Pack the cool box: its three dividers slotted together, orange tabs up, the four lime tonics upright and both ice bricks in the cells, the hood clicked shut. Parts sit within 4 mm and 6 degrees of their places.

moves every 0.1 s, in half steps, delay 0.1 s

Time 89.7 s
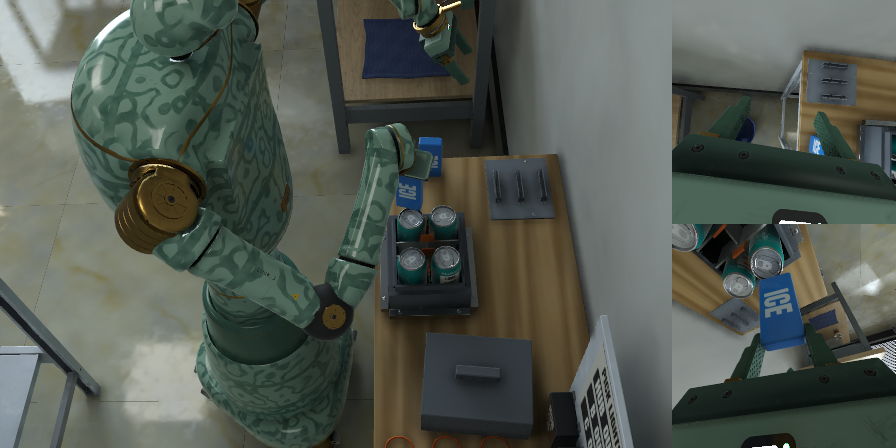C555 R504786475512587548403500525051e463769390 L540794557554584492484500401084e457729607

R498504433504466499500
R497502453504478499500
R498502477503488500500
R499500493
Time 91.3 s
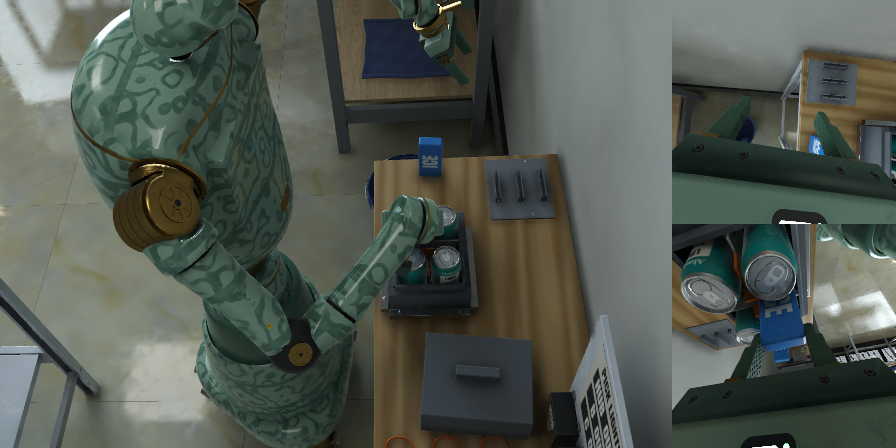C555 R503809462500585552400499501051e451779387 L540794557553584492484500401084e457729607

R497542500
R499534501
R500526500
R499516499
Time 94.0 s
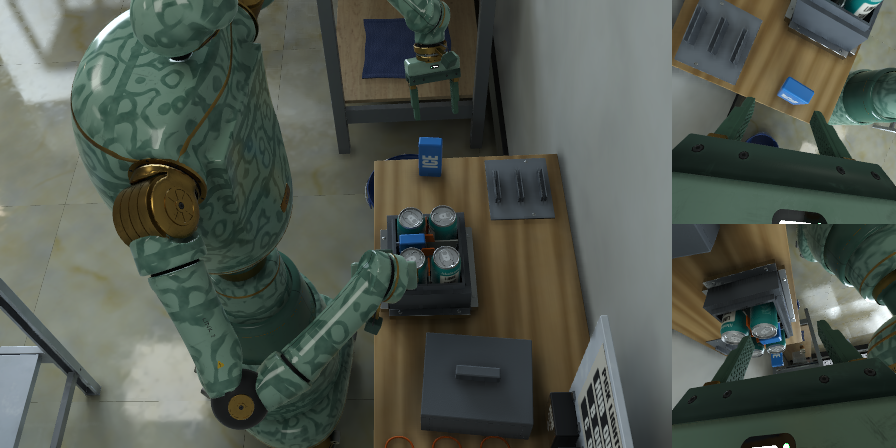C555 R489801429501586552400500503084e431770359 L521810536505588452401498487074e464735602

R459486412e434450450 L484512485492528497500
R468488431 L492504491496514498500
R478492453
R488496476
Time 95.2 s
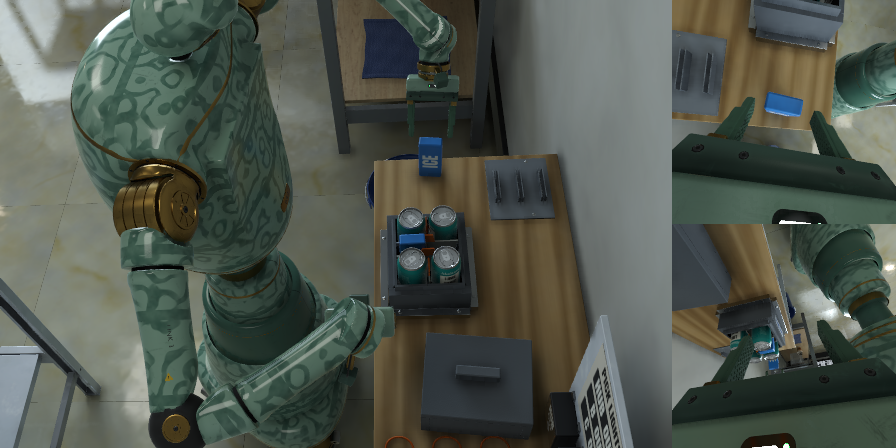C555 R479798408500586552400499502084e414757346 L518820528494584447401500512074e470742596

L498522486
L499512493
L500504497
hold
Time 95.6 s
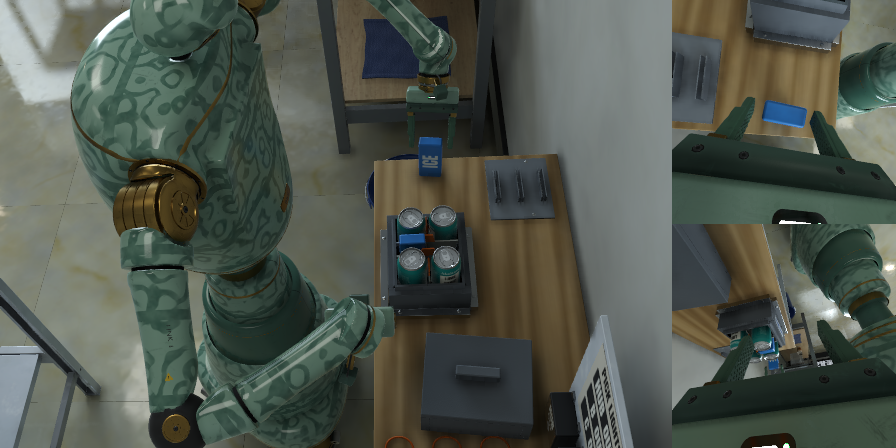C555 R479798408500586552400499502084e415757346 L518823526494584447401500512074e471744595

hold
L499500499500500500460
L500500500500500500460
L500500500500500500460
L500500500500500500490
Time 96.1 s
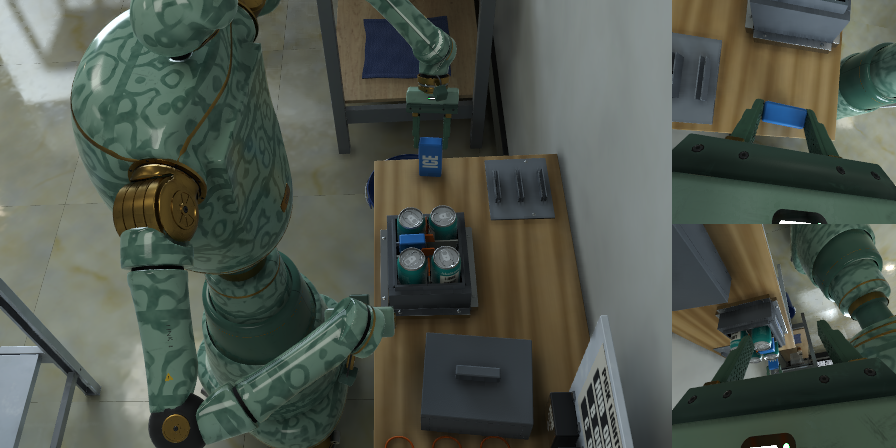C555 R479798408500586552400499502084e414757347 L518823526494584447401500512052e471745595

L500500500500500500490
L500500500500500500490
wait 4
L500482500
L499462499
L499436490e500466511
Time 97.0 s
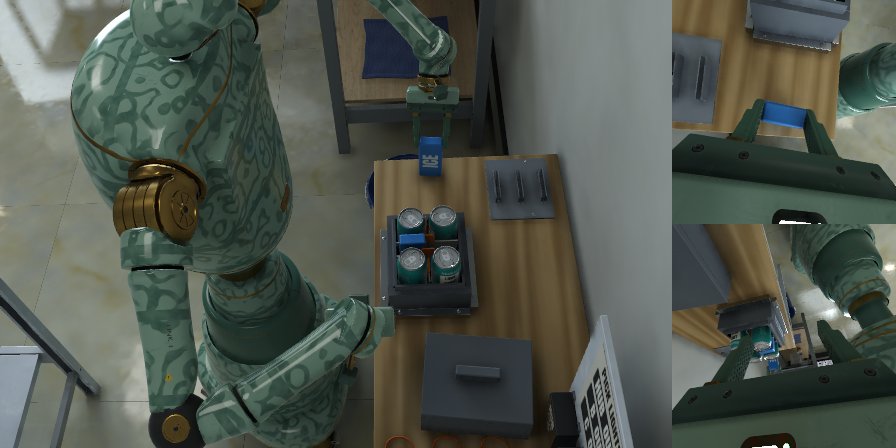C555 R479798408500586552400499502084e414757347 L518822526494584447401500512051e471744595

L499416482
L500410465500500500500
L499416446500498500500
L501424428500496500500
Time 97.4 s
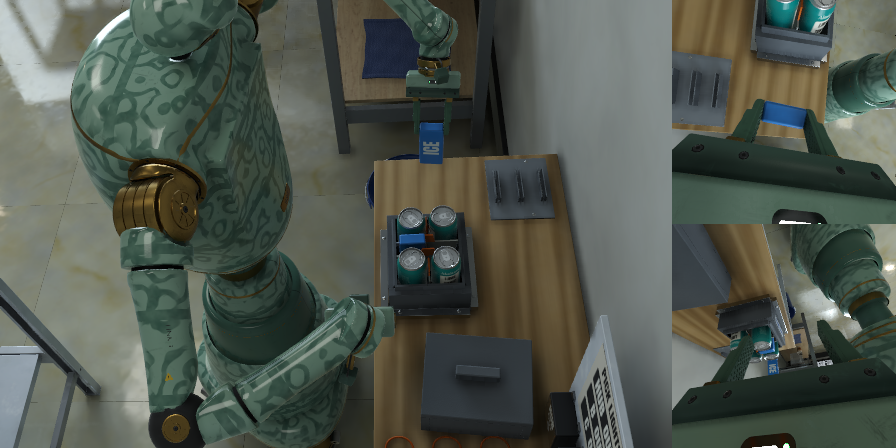C555 R479798408500586552400499502084e414757347 L518804520494585447401501511051e472736597

L502436417500494500500
L500448409
L502454405499496501500
L502462402499494501500
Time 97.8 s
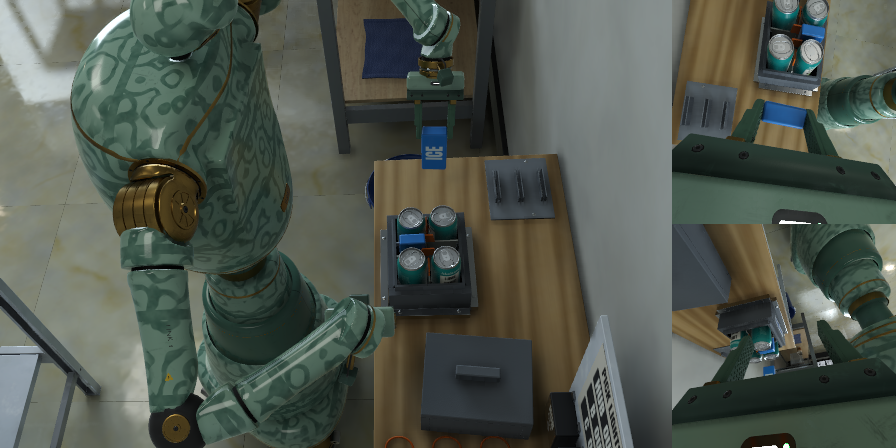C555 R479798408500586552400499502084e415757347 L519792504496585447400500509051e479734591

L501472401499494499500e553490437
L501484398499494499500
L501492398499494499500
L501500401500494500500
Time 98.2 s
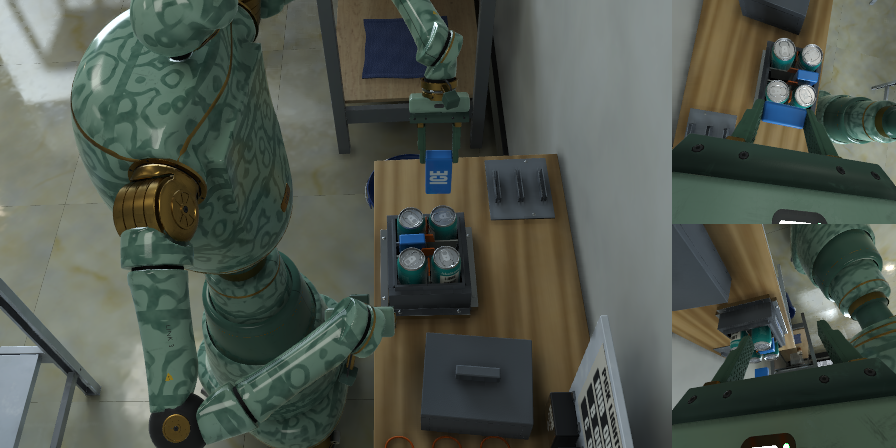C555 R479798408500586552400499502084e415757347 L519786482498585447400500504051e491733577

L502502408500494500500
L501502428
L500502453497498500500
L499502479
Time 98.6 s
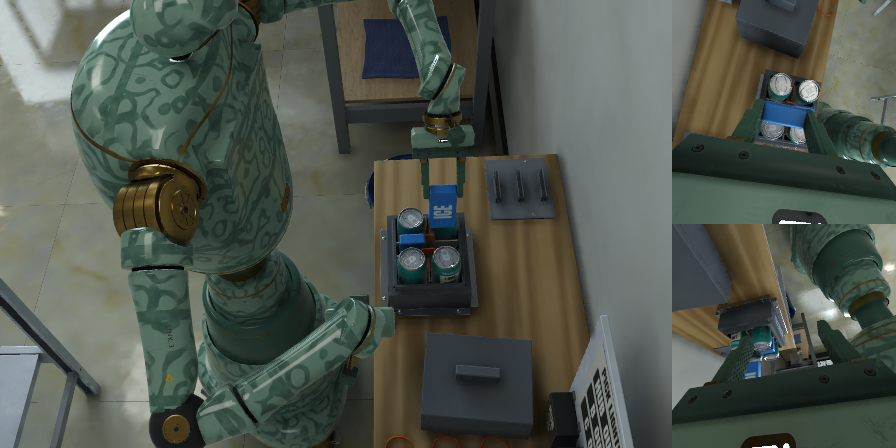C555 R479798408500586552400499502084e415757347 L520786461499585447400500501051e499734559

hold
hold
hold
L500510497500500497500
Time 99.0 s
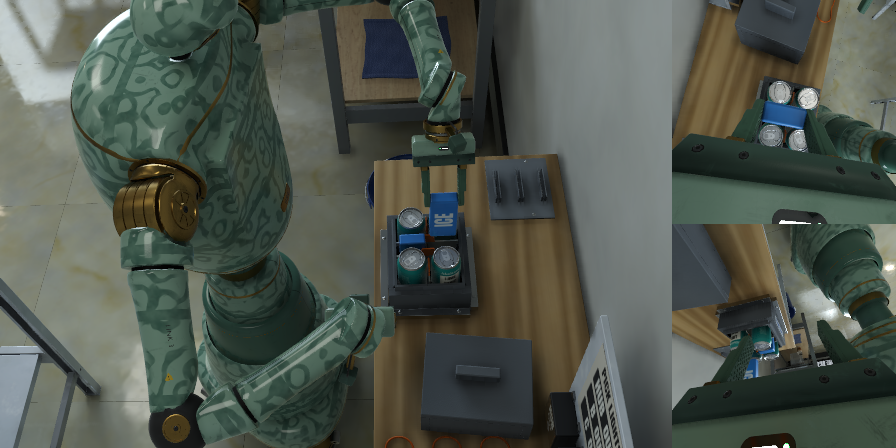C555 R479798408500586552400499502084e414757347 L520787459500584446400500500051e500735558

L502524496
L500538497
L499550499
L499556501
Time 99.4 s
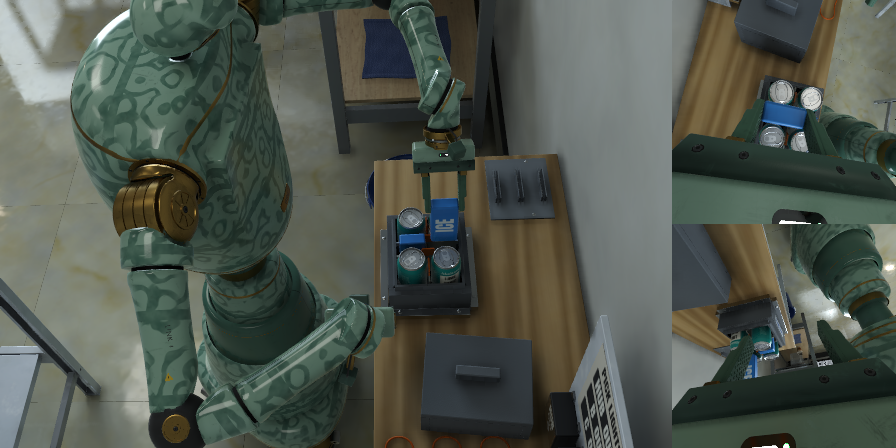C555 R479798408500586552400499502084e414757347 L520792459501584446400501500051e499738557

L499558501
L499556501
L500556500
L500552500
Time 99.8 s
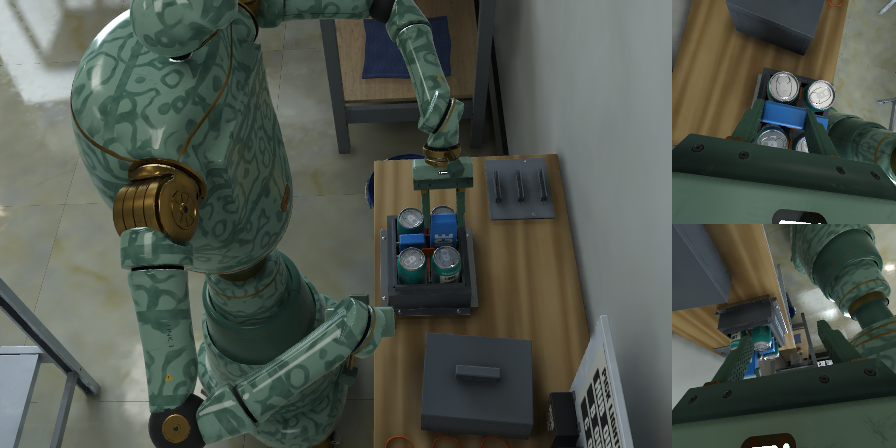C555 R479798408500586552400499502084e414757347 L520805459501584446400501500051e498745556

L500548500
L499540501
L500532503
L499524501e497508494
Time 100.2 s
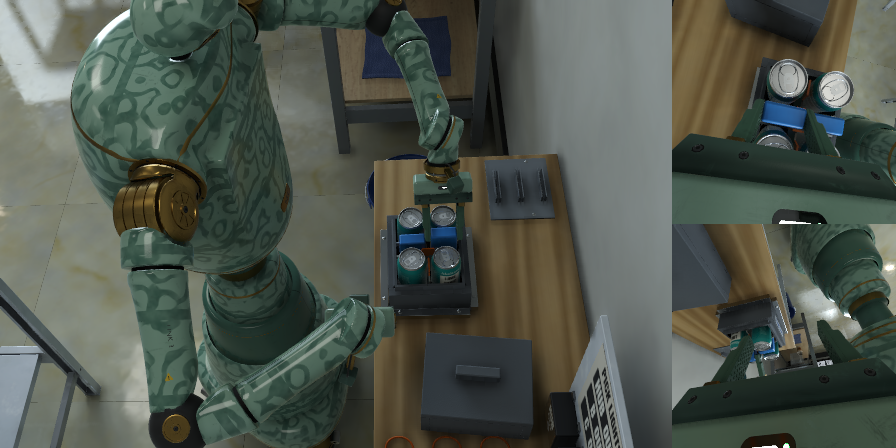C555 R479798408500586552400499502084e414757347 L520817459501584446400501500051e495752554

L500518500e500504494
hold
hold
L499500501
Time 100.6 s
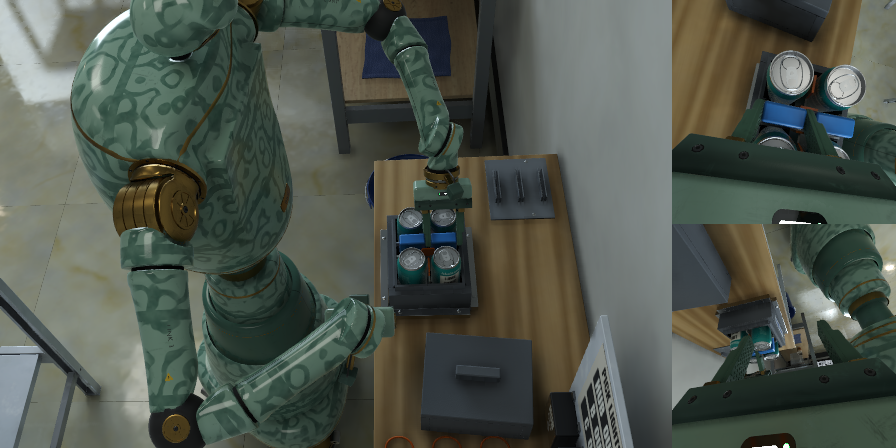C555 R479798408500586552400499502084e414757347 L520820459501584446400501500051e495753553

hold
R501500499 L499500501500500500510
R509502497497508500500 L499500501500500500505
R519506494494520503500
R533512488490536504500 L499490501
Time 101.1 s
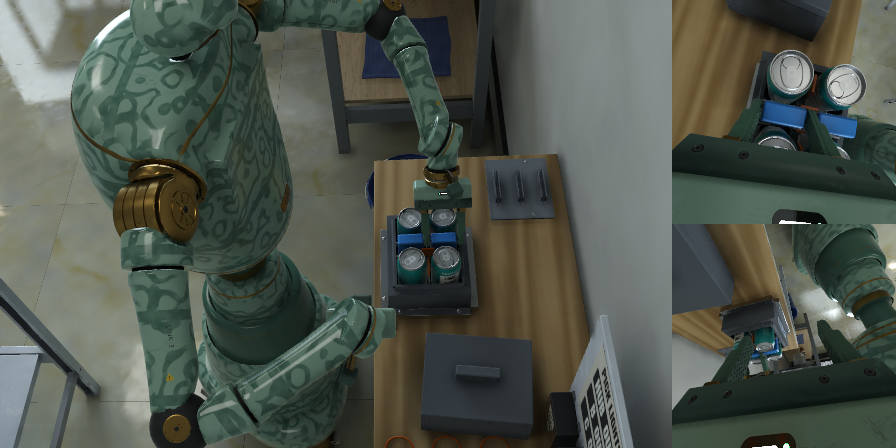C555 R480798407502586550400499507084e415757347 L520820459501584446400501500056e495753553

R546518485487548504466 L500474503
R552520482487554504500 L501454504
R553520481489556502500 L498442510
R555520479492558500500e515524516 L490444531
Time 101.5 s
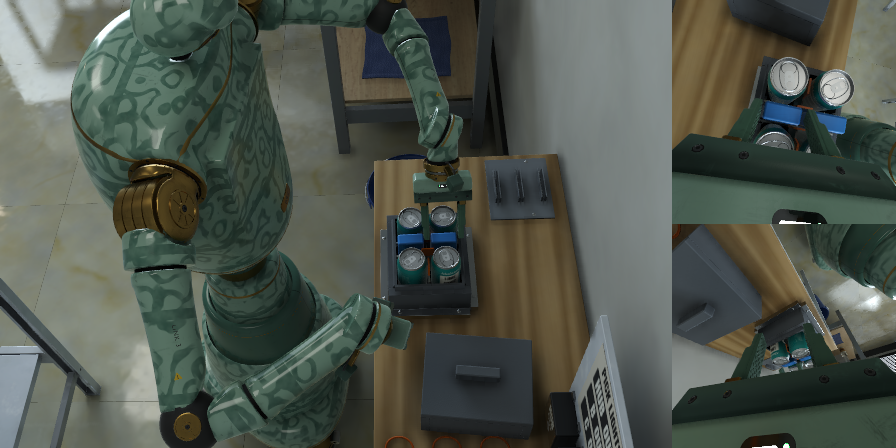C555 R492803403518591538411498547050e419760349 L520811460501584446400501500056e496748556

R553520478493560498500e513526520 L481454553
R553518481493560496500e513526520 L473468574
R553518481496560493500e515528522 L470480588500502500528
R553518481499558490500 L468486595
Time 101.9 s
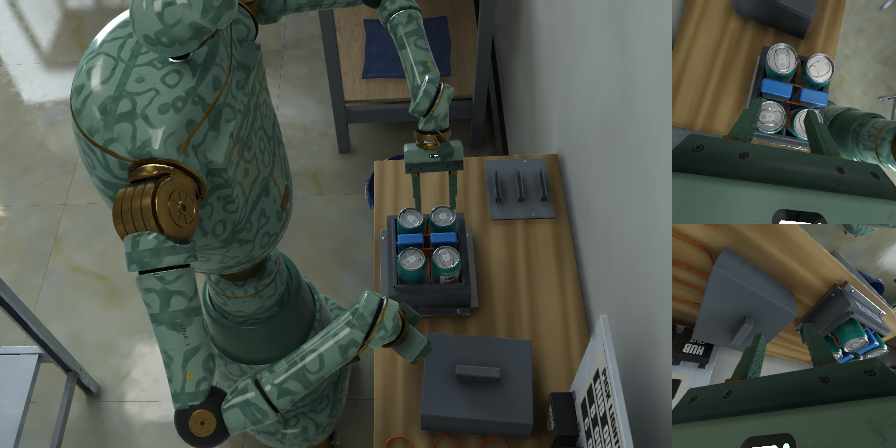C555 R503807399531592524436502577050e421764352 L516804472501584446400501500056e494744567

R555518479500558489500 L470486594
R553518478502558487500 L468486592500500503500
R553518478503558486500 L467486594
R552516479505556485500 L467486596
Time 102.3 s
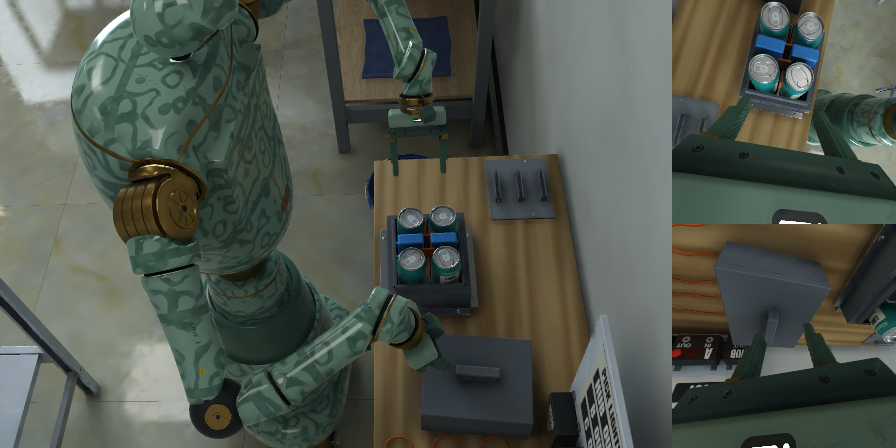C555 R515811395546589508475504597050e425771358 L509801493501584446400501500084e483740585

R547516480506552483500 L467486594
R535512484505540485500 L469488589
R523508489503526489500 L472488581
R512504495502514493500 L478490561
